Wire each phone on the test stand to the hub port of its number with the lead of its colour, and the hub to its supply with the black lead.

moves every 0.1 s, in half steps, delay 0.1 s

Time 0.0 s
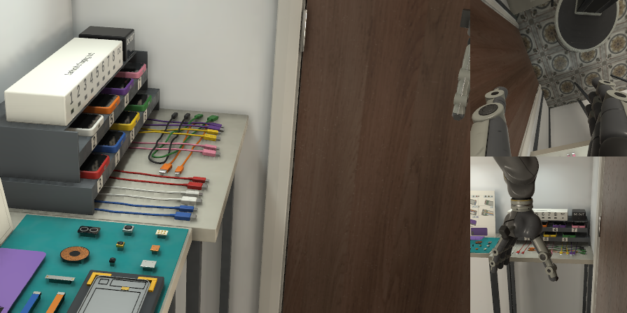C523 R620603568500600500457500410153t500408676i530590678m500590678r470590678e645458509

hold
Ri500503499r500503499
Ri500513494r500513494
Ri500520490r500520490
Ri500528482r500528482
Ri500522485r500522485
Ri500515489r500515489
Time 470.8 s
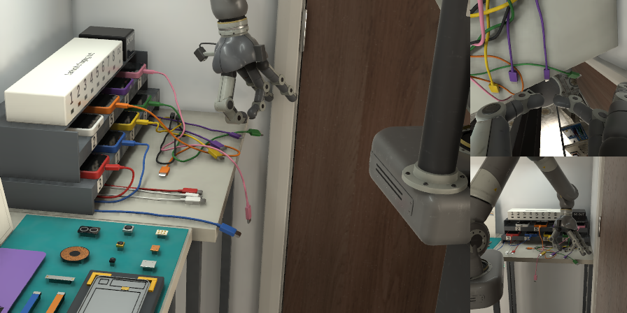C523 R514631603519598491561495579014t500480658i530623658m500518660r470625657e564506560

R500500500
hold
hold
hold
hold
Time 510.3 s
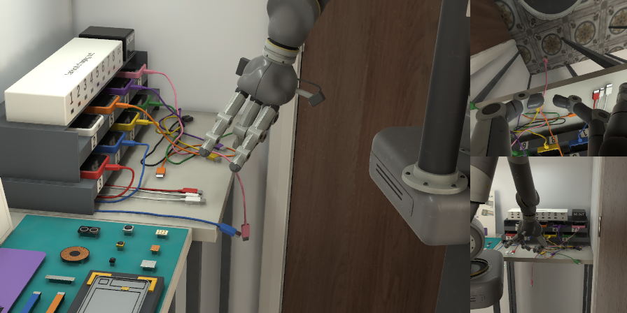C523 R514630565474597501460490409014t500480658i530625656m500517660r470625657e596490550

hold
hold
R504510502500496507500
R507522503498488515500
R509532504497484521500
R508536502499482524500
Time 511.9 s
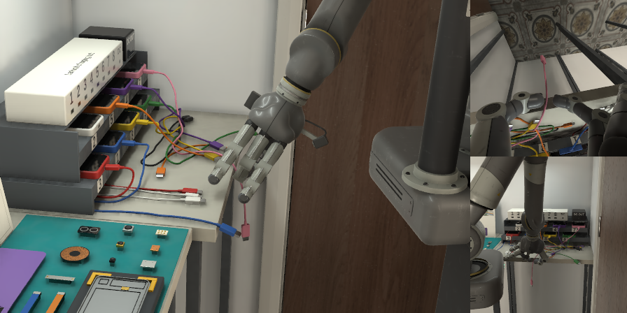C523 R512646565454589493478481404014t500480658i530625656m500517660r470625657e594499571

hold
R501498502t500505500m500495500
R500498504
Rt500505500
Rt500504500m500495500
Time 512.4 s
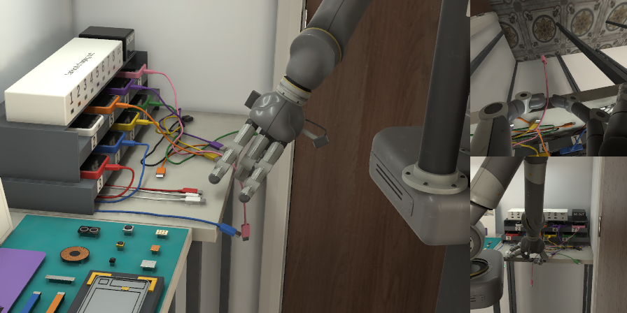C523 R512646566454589493478481404006t500484658i530625656m500513660r470625657e594500572

Rt500504500m500495500
Rt500504500m500495500
Rt500504499m500496500
Rt500500499m500499500
Rt500502498i500497503m500497498r500497503
R502500499500498500500i500494505m500496498r500495505
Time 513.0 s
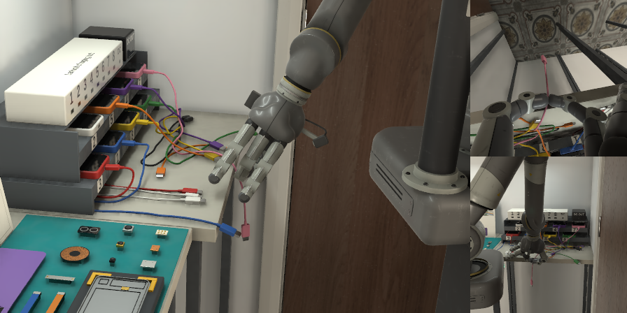C523 R512646566454589493478481404000t500487658i530625657m500508660r470624657e594500572

R500494493501498497500t500502499i500494506r500494505
R497488488500498496500i500495504m500497499
R496482482499498491500i500495504r500496503
R496478479498496489500i500497502r500495503
R489478471497494488500r500495504
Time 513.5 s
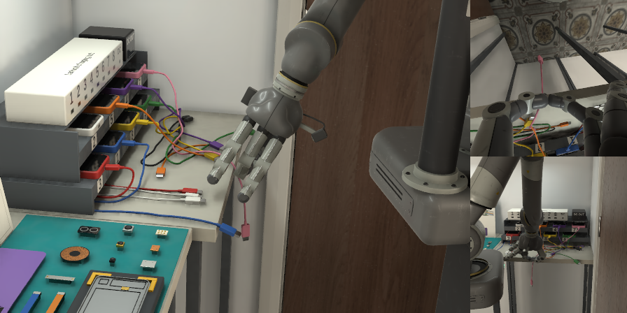C523 R512642562460591491479482404000t500488658i530613666m500508660r470616664e594497567

R483480468496492486500r500495504
R477482467498492485500r500496503
R471486469498490485500r500498501
R464492473495488484500i500505496m500498499
R461496482496490486500r500499500
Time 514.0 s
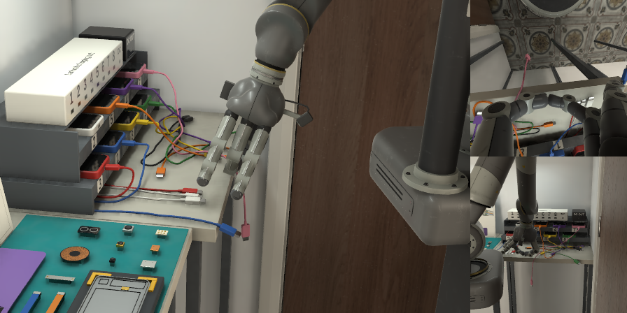C523 R505638553474595486486482403000t500488658i530612668m500508660r470611667e588497565

R458498489497490488500t500501499
R455496488498490489500
R454498494499492491500
R453498496500492493500
R455500500501494494500
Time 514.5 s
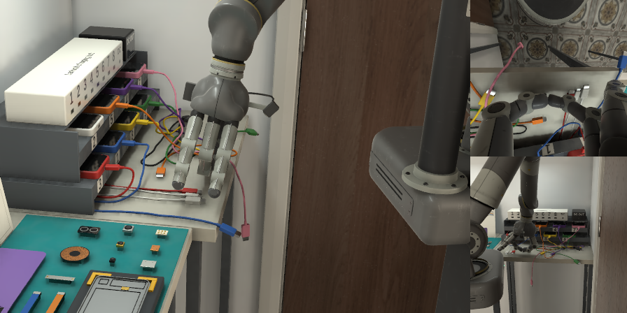C523 R493638550485597483492482402000t500487658i530612667m500508660r470610668e576503568

R456500502502496496500
R456500502502494496500
R456498502502494496500
R461500501501496497500
R466500502502496499500
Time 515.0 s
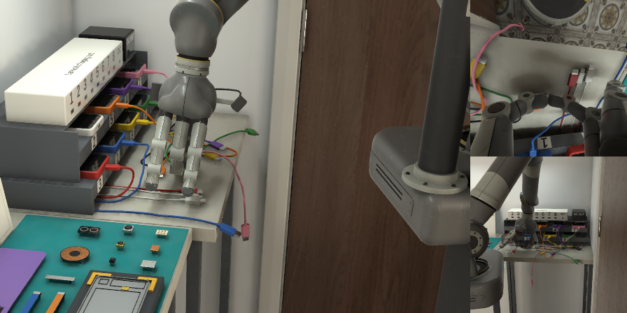C523 R481638551490598484496483402000t500487658i530612667m500508660r470610668e566510570

R473500503502496499500
R479498501502498499500
R489500502
hold
hold
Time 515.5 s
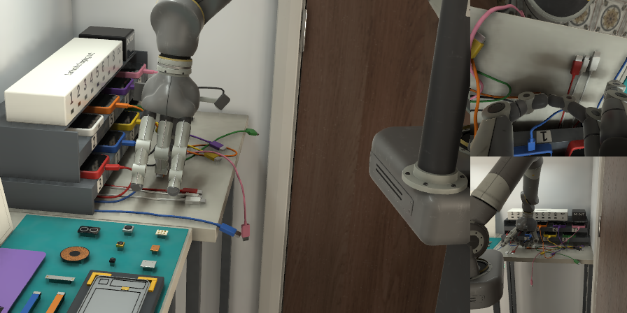C523 R476638551491598484498484401000t500487658i530612667m500508660r470610668e563512570

hold
hold
R519492500499502503500t500500499i500503497m500500499r500502499
R542486502499504506500t500497500i500508494m500504500r500507495
R558482506497506511500t500493500m500509500r500511492
R567482510496508512500t500493501i500509493m500510501r500512491
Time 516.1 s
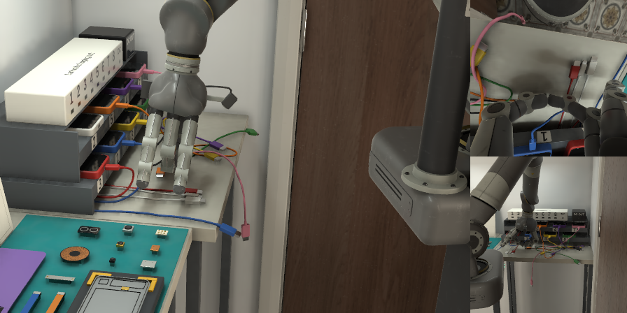C523 R482636551487598484497484401000t500486658i530614666m500509660r470613666e571506569

R574484517497510514500t500494500i500505496r500509493
R578488522498512515500t500497500i500505496
R575492526498512515500t500499500i500505495m500501500
R569496530497510514500i500504496e572474488
R565502532498510515500i500504496e565480487
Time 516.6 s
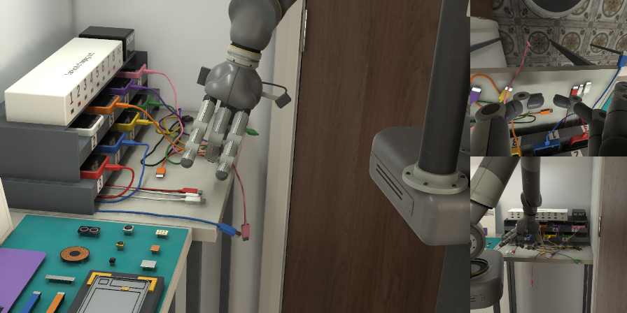C523 R502632557472595484489480403015t500480658i530621660m500518661r470624657e593497566

R562514532500510519500e564490500
R556528529502510522500e557506523
R535546523502508522500
R511558514503506519500
R494556506503502512500
